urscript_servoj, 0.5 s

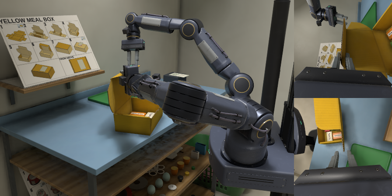R joints -5 42 -29 40 21 105 -96, 573 -267 1054, -7 38 -92, 99 -8 -11, 26. L joints 43 54 74 112 -37 -8 -120, 546 -4 1061, 57 -82 -4, -5 1 -100, 15. Torso joints 440. Base. Camera 216 1127 1346, 19 -93 -31, -98 -20 1
servoj([-0.0920, 0.7409, -0.5020, 0.7014, 0.3610, 1.8292, -1.6777]) # right
rq_move(195) # right
servoj([0.7494, 0.9342, 1.2850, 1.9468, -0.6542, -0.1326, -2.0903]) # left
rq_move(220) # left
set_torso([0.440])
set_base([0.000, 0.000, 0.0000])

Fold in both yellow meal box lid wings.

servoj([-0.0919, 0.7411, -0.5019, 0.6998, 0.3612, 1.8304, -1.6771]) # right
servoj([0.6840, 0.6689, 1.2659, 1.7373, -0.2708, 0.3941, -1.7927]) # left
rq_move(221) # left
set_base([0.000, 0.000, 0.0004])
